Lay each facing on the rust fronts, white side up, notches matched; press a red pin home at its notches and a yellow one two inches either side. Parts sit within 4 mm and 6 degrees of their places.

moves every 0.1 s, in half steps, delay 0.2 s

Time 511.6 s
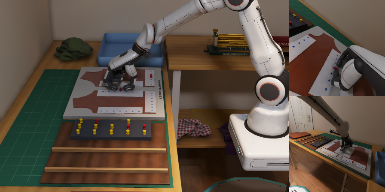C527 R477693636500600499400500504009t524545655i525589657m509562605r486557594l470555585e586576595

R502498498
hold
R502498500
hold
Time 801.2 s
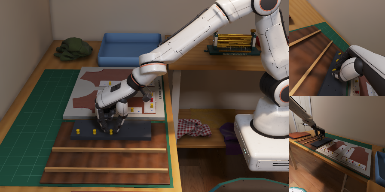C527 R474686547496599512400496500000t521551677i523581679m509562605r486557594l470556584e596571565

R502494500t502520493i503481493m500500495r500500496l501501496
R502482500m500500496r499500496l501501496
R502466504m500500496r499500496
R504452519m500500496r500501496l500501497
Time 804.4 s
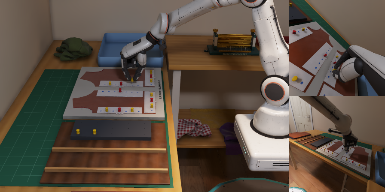C527 R490682650496599512400496500000t522553676i523580678m509564589r486561579l469559572e600572594

R500502498
R500504498
R500504498
hold
R502500500502500500500
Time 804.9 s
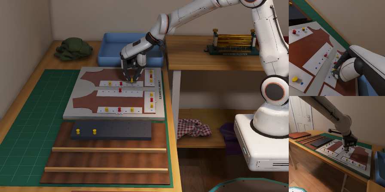C527 R489683650496599512400496500000t522553676i523580678m509564589r486561579l469559572e599573594

hold
hold
hold
Rt503519494i503480492
hold
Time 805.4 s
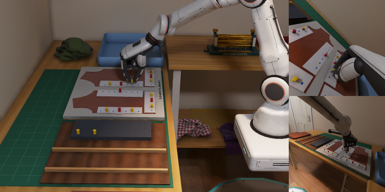C527 R489683650496599513400496500000t522553676i523580678m509564589r486561579l469559572e599573594

hold
hold
R502498500
hold
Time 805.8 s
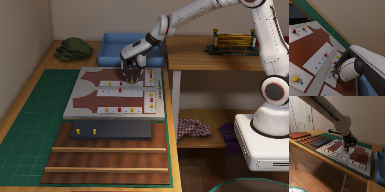C527 R489683650496599513400496500000t523552676i523579678m509564589r486561579l469559572e599573594

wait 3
R502500498
hold
R502502498
hold
R502498500
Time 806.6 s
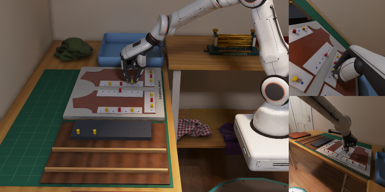C527 R490684650496599513400496500000t523552676i523579678m509564589r486561579l469559572e599573594

hold
hold
hold
hold
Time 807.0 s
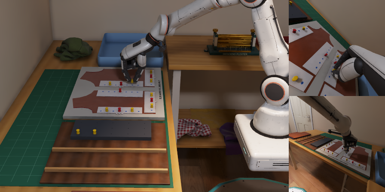C527 R490684650496599513400496500000t523552677i523579678m509564589r486561579l469559572e599573594

hold
hold
hold
R502500498t500519493
hold
hold
R500498500
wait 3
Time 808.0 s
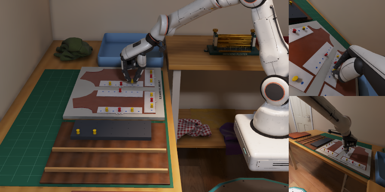C527 R490684650496599512400496500000t522552676i523579678m509564589r486561579l469559572e599573594

hold
R502500500
R502502500
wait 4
R500500498
hold
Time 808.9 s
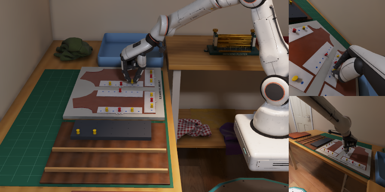C527 R490684650496599512400496500000t522552676i523579678m509564589r486561579l469559572e599573594

hold
hold
R502502500
hold
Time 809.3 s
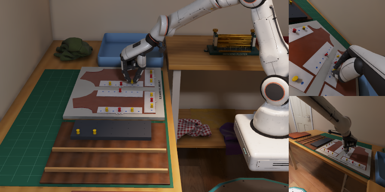C527 R489684650496599513400496500000t522552676i523579678m509564589r486561579l469559572e599573594

hold
hold
R500502500
R500504500
R502506500
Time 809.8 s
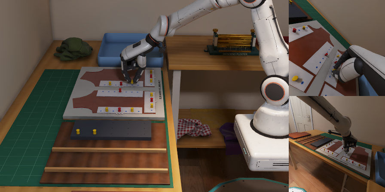C527 R490685650496599513400496500000t522552676i523579678m509564589r486561579l469559572e599573594

R502506498
R500508498
R500506500
R502504500
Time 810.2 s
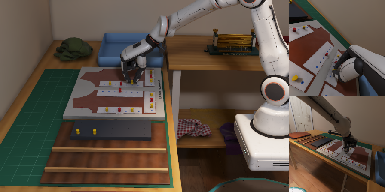C527 R489686650496599512400496500000t522552676i523579678m509564589r486561579l469559572e598573594

hold
hold
R500498500
hold
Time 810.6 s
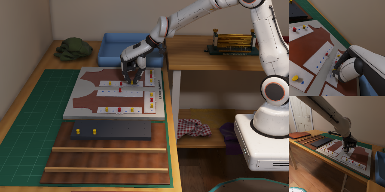C527 R489686650496599512400496500000t522552676i523579678m509564589r486561579l469559572e598573594

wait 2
Rt501516495i503483494
Rt500507498i501493498
Rt500499500i500501500
Rt500499500
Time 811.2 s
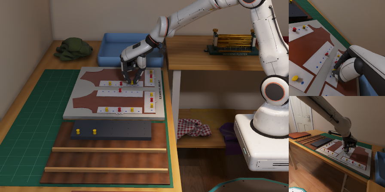C527 R489686650497599512400497500000t522552676i523579678m509564589r486561579l469559572e598573594

Rt500498500i500501500
R502500498t500498500i500502500
Rt500497500i499504500
hold
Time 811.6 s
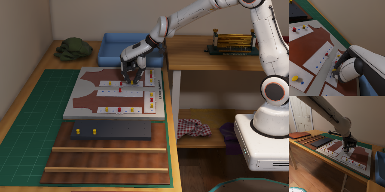C527 R489686650496599512400496500002t522550677i523581678m509564589r486561579l469559572e598573594

Rm500498504r500498503l501498503
Ri500502500m500499506r500498505l500498504
Rm499499511r501497510l500497508
R500492500496500498500m499499509l500499506
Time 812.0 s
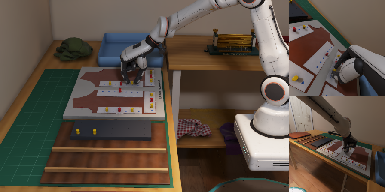C527 R489686650496599512400496500005t522547676i522585678m510563591r486560581l469558573e598573594

R500484502493500493500m499501506r499500505
R507478505489502491500t499500500m500500503r499500503l501500502
R515478506487502488500m500500503r499500503l501500502
R520486504487500488500m500500503l501500502
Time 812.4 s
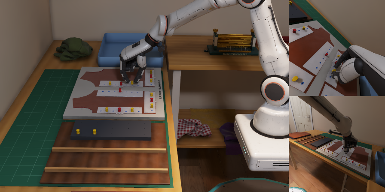C527 R490684650500600509400500500006t522547676i522586678m509562601r486558590l469556580e598574595

R520494504489500489500m500500503r500499502l500500502
R514504504493500493500r500499502l500500502
R506510501
R502520498l501499501
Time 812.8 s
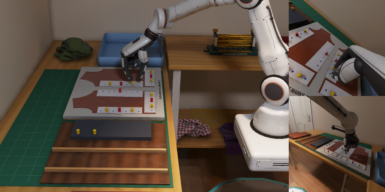C527 R494682651508600500400508500006t521547676i522586678m509562604r486557593l469556583e597575598

R504526497l501499501
R504526497500500498500
hold
R506518497i499500500
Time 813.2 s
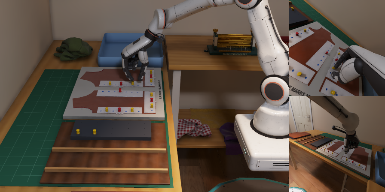C527 R493684651507600500400507500006t521547676i522586678m509562605r486557594l470555584e596575598

hold
R506516497
R506504499
R504488497i499501501
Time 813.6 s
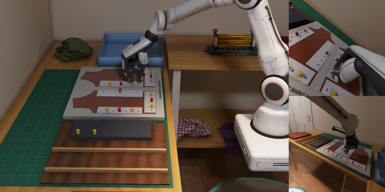C527 R493684651506600500400506501006t521547676i522586678m509562605r486557594l470555585e596575598

R497478475500500498500
R484472446502500500500i500498500
R476474418504500502500
R469480406503500504500
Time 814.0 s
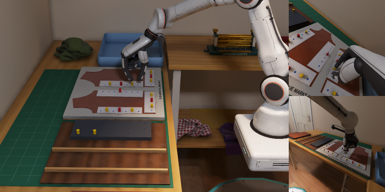C527 R492680646507600500400507501006t521547676i522587679m509562605r486557594l470555585e598574595

R468484401503500504500
R468488399503500504500
R470492398503500504500
R470496398503498504500
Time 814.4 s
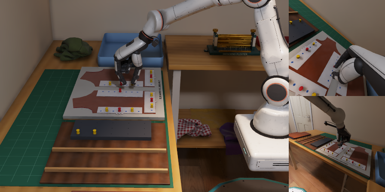C527 R485677624505600503400505501006t521547676i522586679m509562605r486557594l470555585e601571586

R470500398503498504500
R470498400503500504500
R470498398502500504500
R470498398502500504500
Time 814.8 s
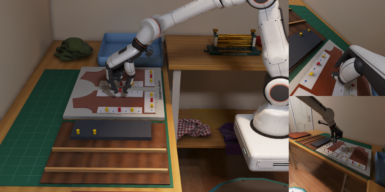C527 R477677602502600507400502501006t521547676i522586679m509562605r486557594l470555585e601570580

R470498398502500504500
R468498397503500504500
R470500400503500504500
R468500395502498504500
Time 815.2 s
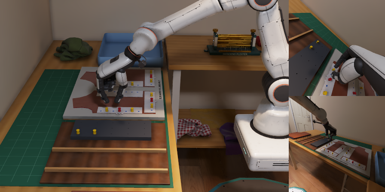C527 R470677580500599510400500501006t521547676i522586679m509562605r486557594l470555585e598571574

R470502398502498504500
R471506404502500504500
R474510412
R479514427
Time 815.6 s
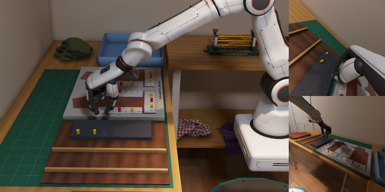C527 R463678558497599513400497500006t521547676i522586679m509562605r486557594l470555585e591573568

R487520454
R494524479
R500518496
hold
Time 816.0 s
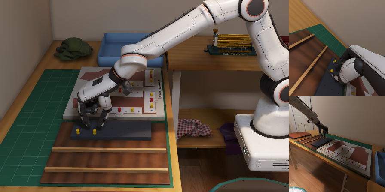C527 R459682547497599513400497500006t521547676i522586679m509562605r486557594l470555585e586576564

hold
hold
hold
hold
R502506502
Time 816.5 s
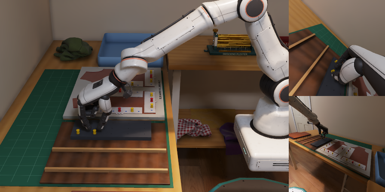C527 R459683547497599512400497500006t521547676i522586679m509562605r486557594l470555585e586576564

R502512502
R502514502
R502512502
hold
hold
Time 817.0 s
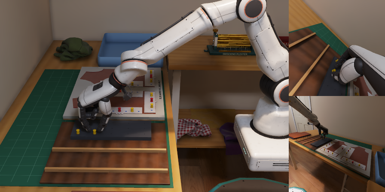C527 R459686547497599512400497500006t521547676i522586679m509562605r486557594l470555585e585577564

hold
Rt500504500i501493499
hold
Rt500505500i501494500
Rt501500500i500501500
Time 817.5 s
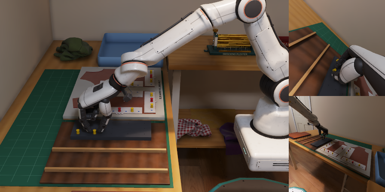C527 R459687547497599512400497500001t521549677i523581678m509562605r486557594l470555585e585577564

Rt501507498i501493498m500500499r500500498l500500499
Rt502514495i503486494m500499495r500500496l501500496
Rt502519494i503481493r500500496
Rt502518494m500500495r500500496l501501496
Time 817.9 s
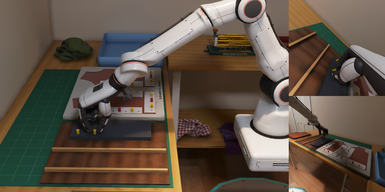C527 R459687547497599512400497500000t521551676i523580678m509562604r486557592l470555583e585577564

R500490500m500500495r500500496l501501496
R500476500i503482493r500500496
R503460508m500500496r500501496l500501497
R503448523m500500496r500501496l500501497
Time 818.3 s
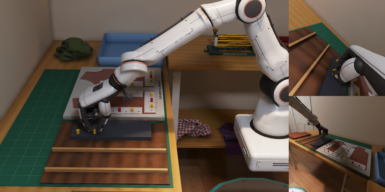C527 R459685547497599512400497500000t521552676i523579678m509562597r486557587l470556578e585577564

R504450547
R505460573500500500500m500500496r500501496l500501497
R507474592
R508482600m500501497r500501497l500501498
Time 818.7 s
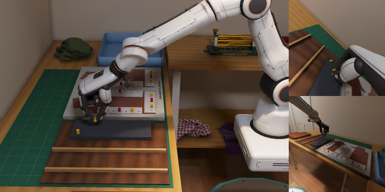C527 R459675556496599513400496500000t521552676i523579678m509562593r486557583l470558575e590574567

R508490600m500501497r499502498l500501499
R507492604
R507498604
R508500602m500501499r500502499
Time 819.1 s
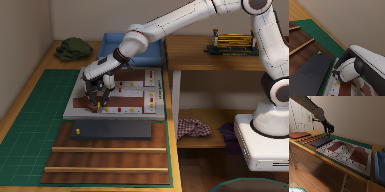C527 R461672578496599512400496500000t521552676i523579678m509563589r486559580l469559573e593572574

R508498602
R506498599
R506500599
R508500602
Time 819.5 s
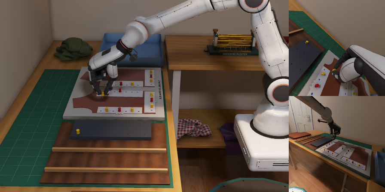C527 R462673600496599512400496500000t521552676i523579678m509564589r486561579l469559572e593573580

R508504600502500500500
R508510598
R508518586
R505524571
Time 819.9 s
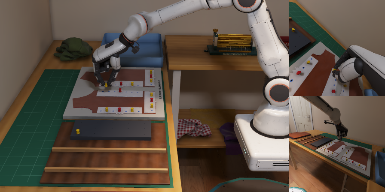C527 R464674622497599512400497499000t521552676i523579678m509564589r486561579l469559572e590575587

R505530545
R504532519
R502522502
R502510498
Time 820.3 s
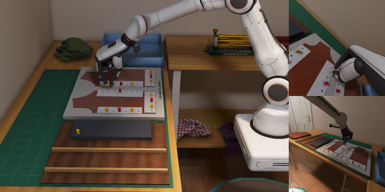C527 R464681633497599512400497500000t521552676i523579678m509564589r486561579l469559572e587578591

hold
hold
hold
hold
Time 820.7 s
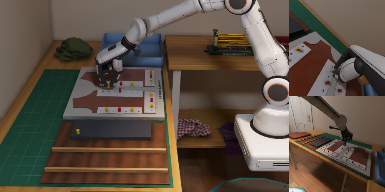C527 R464682633497599512400497500000t521552676i523579678m509564589r486561579l469559572e586578592

R500502498
R500504498
R500504500
R502502500
hold
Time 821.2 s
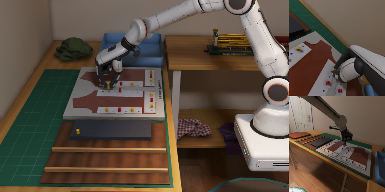C527 R464683633497599512400497500000t521552676i523579678m509564589r486561579l469559572e586578592

hold
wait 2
R500500500
R500502500
hold
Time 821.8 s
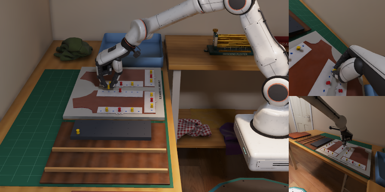C527 R464683633497599512400497500000t521552676i523579678m509564589r486561579l469559572e586578592

hold
R502498498
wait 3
R502502500
R502504500
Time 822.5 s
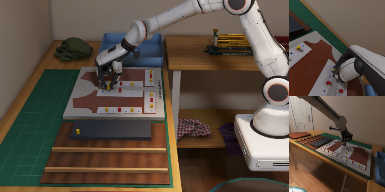C527 R464684633497599512400497500000t521552676i523579678m509564589r486561579l469559572e586578592

hold
hold
hold
R502500498
R502502498
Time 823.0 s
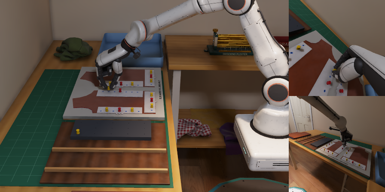C527 R464685633497599512400497500000t521552676i523579678m509564589r486561579l469559572e585578592

R502504500
R502506500
R502506500
R502506500
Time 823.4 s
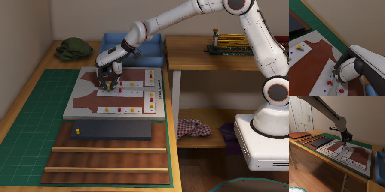C527 R464685633497599512400497500000t521552676i523579678m509564589r486561579l469559572e585579592

hold
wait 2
Rt501509497i502491497
Rt500499500i500499500
Ri500501500
